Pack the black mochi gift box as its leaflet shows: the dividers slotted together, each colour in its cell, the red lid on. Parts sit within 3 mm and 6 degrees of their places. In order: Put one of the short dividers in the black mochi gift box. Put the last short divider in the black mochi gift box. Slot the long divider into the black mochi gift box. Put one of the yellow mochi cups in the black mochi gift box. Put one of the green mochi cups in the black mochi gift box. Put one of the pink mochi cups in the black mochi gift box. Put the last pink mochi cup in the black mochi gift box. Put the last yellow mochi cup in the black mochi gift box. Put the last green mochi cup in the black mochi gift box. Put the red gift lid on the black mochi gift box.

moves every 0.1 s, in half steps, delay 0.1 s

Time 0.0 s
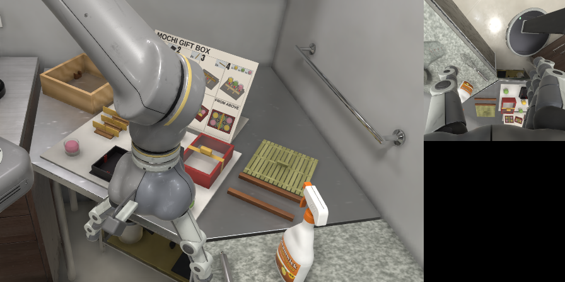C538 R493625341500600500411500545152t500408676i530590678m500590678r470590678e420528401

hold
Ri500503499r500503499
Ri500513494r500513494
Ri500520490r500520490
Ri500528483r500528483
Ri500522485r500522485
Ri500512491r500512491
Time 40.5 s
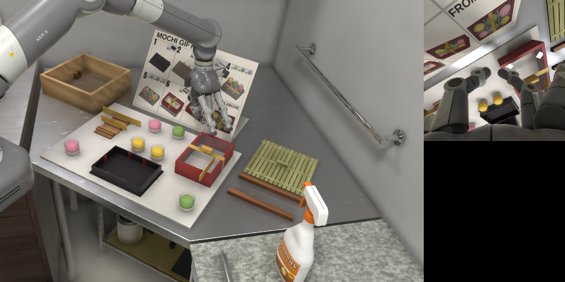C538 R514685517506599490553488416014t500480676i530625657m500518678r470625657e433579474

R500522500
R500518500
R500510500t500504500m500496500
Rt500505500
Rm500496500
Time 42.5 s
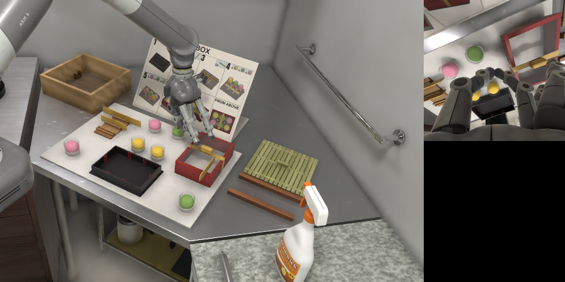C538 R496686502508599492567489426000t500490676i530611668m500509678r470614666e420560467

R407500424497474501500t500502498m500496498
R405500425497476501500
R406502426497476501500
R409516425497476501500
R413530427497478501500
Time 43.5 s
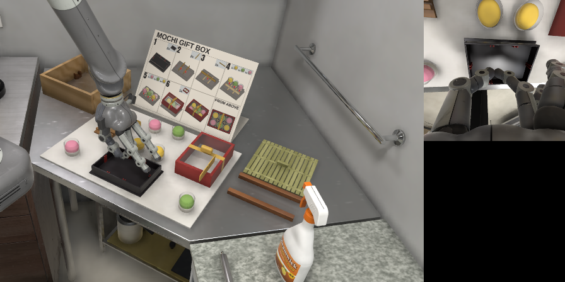C538 R455693469510599495590489457000t500489675i530611668m500509678r470613667e405538447

hold
hold
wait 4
R500488500t500501499i500501499m500498499r500505496
R500476500t500497500i500506496m500503500
R507456499t500491500i500512491m500509500r500505496
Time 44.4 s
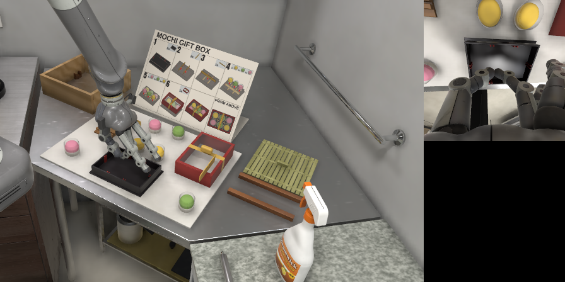C538 R455692469510599495590489457000t500489675i530611668m500509678r470613666e405538447

R523446497t500490500i500512491m500510500r500505496
R555458495i500508493r500505496
R589480493497498501500t500496500r500505496
R607496492t500499500r500505496
R612500490500498500500m500500501r500505496
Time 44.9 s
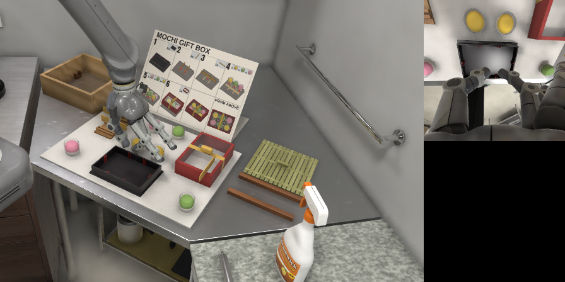C538 R466681467510599495590489458017t500479675i530623658m500519678r470619662e406535441

R611500487t500501500m500499500r500505496
R614498486i500501500
R615500489501498498500
R613500488t500501500m500499500r500502498
R609500488
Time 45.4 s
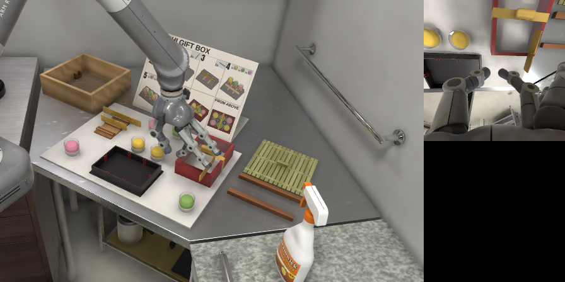C538 R498681465510599495591489459016t500479675i530625656m500518678r470623659e424543446

R602502490
R574504492501498498500
R544502496
R518500499
hold
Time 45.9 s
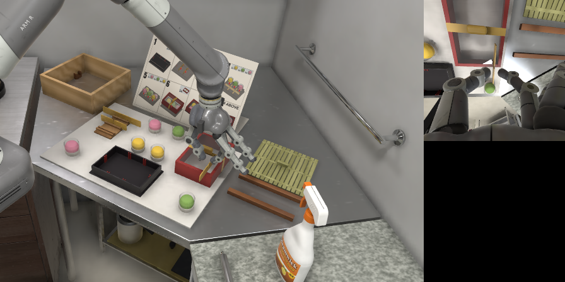C538 R521682462509599495591489460014t500480675i530625657m500518678r470623659e439553447

hold
hold
hold
hold
hold
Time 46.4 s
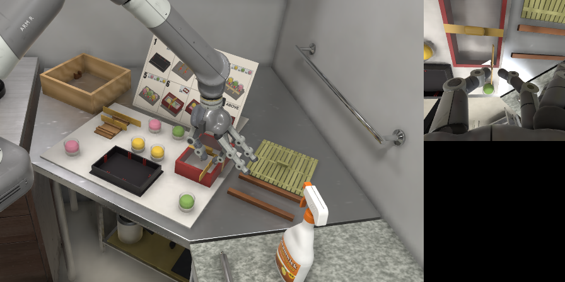C538 R521682462510599495591489460014t500480675i530625657m500518678r470623659e439553447

R498508499500502500500
R496518498
R498526499
R501528498
R501524498
R500516500t500503500m500496500r500502498
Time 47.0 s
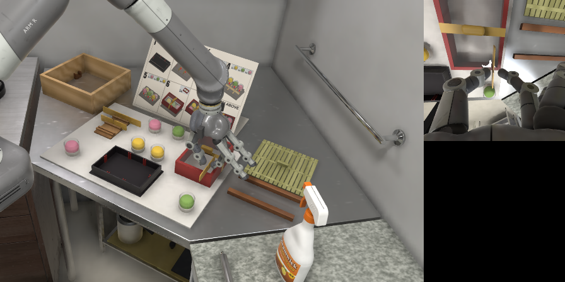C538 R521687462510599495591489460014t500480675i530625657m500518678r470623659e441555448

R500508500t500504501m500495500
R500502500m500495500
Rt500504500m500495500
Rt500505500m500495500
Rt500506500m500495500
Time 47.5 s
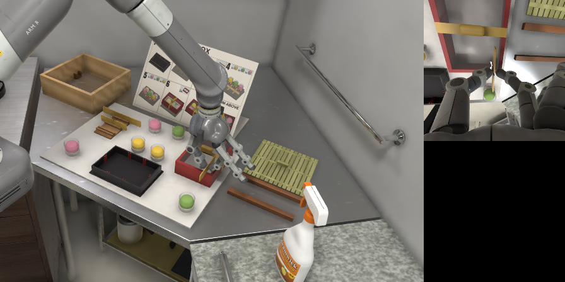C538 R521690462510599495591489459005t500484676i530625657m500512678r470622659e441556448

R500498500t500505500m500496500
R500492500t500501499m500497498
R498484499t500504497i500498502m500491495r500500499
R496482500t500508496i500493506m500486493r500496503
R486484502t500509496i500492507m500486494r500493506
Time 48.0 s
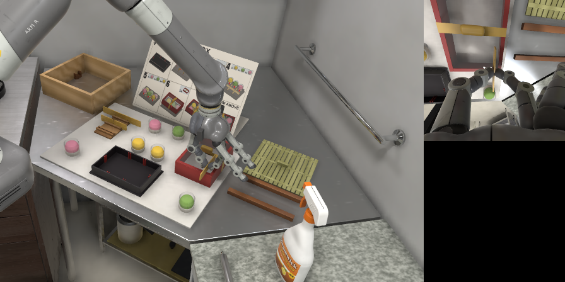C538 R521688462510599495591489459000t500487676i530625657m500509678r470621660e441555448

R451492506i500492507r500494505
R417498508499502502500i500492506r500495503
R396498511i500492506r500495503
R387500512500502500500i500493505r500497502
R385500511i500494504
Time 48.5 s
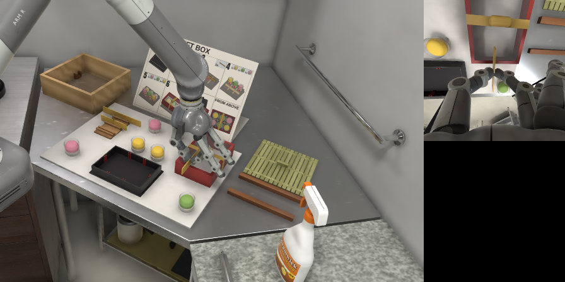C538 R505686464510599495590489459000t500488675i530613667m500508678r470607671e430548447

R384500513
R382502512
R384506513499502502500i500497501r500503498
R387518512
R394530511i500496502
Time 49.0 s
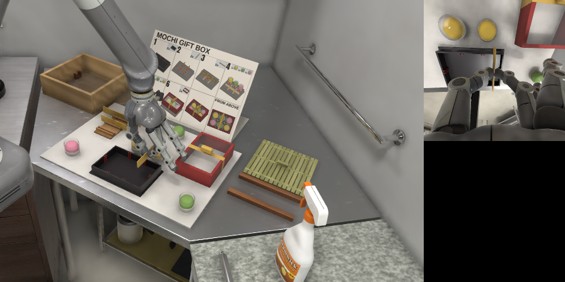C538 R472686467510599495590489457000t500488675i530606671m500508678r470605672e411539445

R422530508i500494503
R454520505
R479510502
Ri500496502
hold
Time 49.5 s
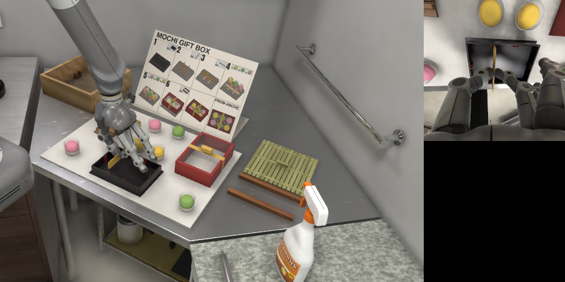C538 R454692469510599495590489457000t500488675i530599675m500508678r470606672e404538448

hold
hold
hold
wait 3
R500502500500502500500
R500504500
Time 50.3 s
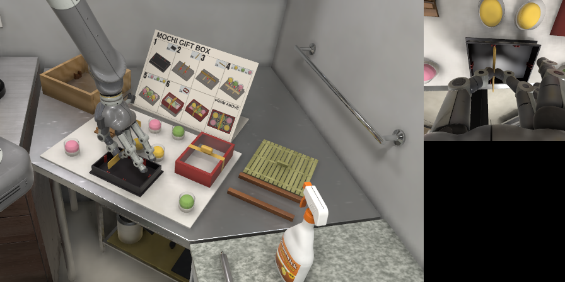C538 R454692469510599495590489457000t500488675i530596676m500508678r470606672e404538448

R500506500
R500508500
R500508500
R502508501
R502508501
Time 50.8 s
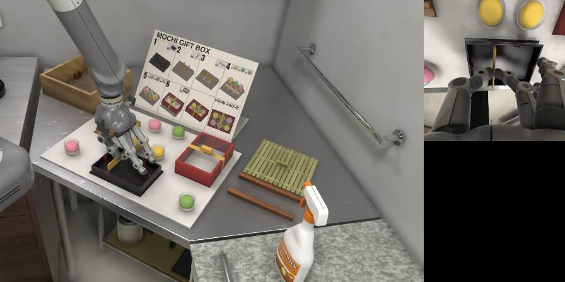C538 R454694469510599495589489456000t500488675i530596676m500508678r470606672e405539449

R500508500
R500508500
R501510498
R500508500
hold
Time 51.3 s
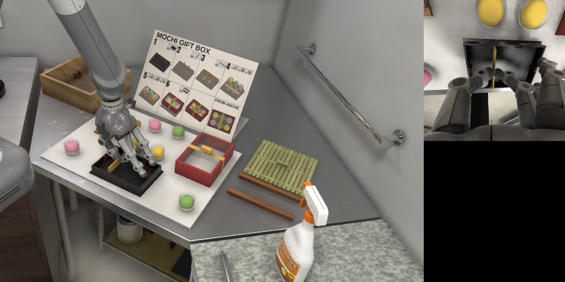C538 R454697469510599495589489456000t500488675i530596676m500508677r470606672e406541451

hold
R500500500
R500504500
R500510500
R502512501
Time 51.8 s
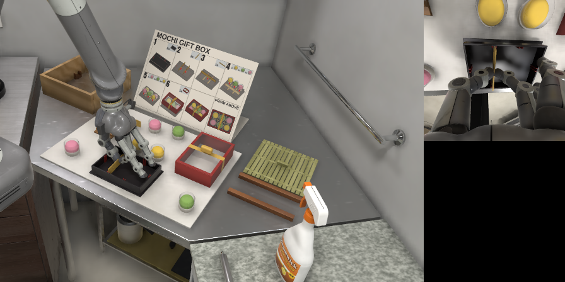C538 R454698469510599495589489457000t500488675i530596676m500508677r470606672e407541451

R502512501
R500510500
R500510500
R500508500
R500506500
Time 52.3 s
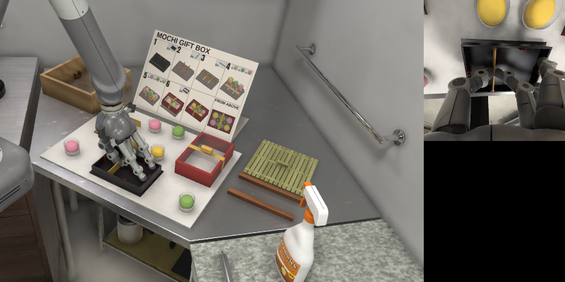C538 R454701469510599495589489457000t500488675i530596676m500508678r470606672e409543453

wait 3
Rt500504498m500494497r500501499
Rt500499500m500499500r500501500
Rt500498500m500501500r500501500
Rt500497500m500503500
Rt500497500m500504500
